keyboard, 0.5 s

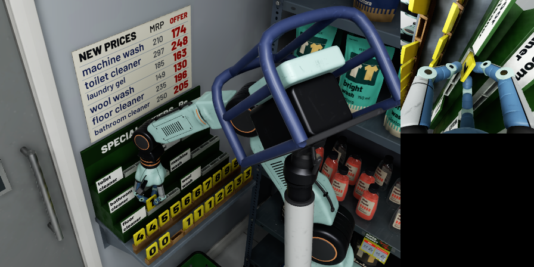R -155 995 903, -4 100 -3, -72 0 69, 20, tips 0 -18 146, 15 9 146, -15 9 146. Base. Camera 1954, 0 63 78, 100 0 0

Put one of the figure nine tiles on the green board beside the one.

> d26 r33 w21 i1 z7
